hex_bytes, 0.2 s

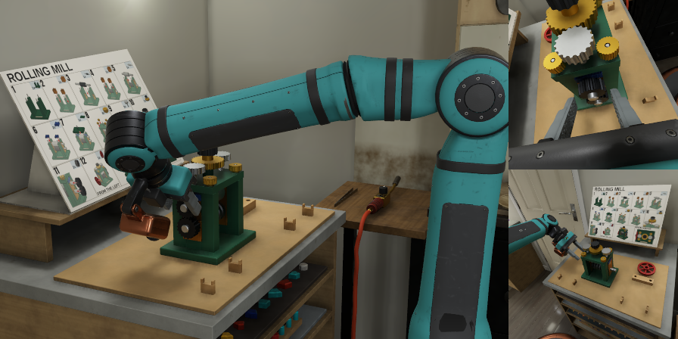R -139 450 1380, 29 70 65, 90 4 -44, 52. Camera 576, 0 27 96, 100 0 0

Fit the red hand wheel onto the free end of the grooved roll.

7AF7366E9800800800763
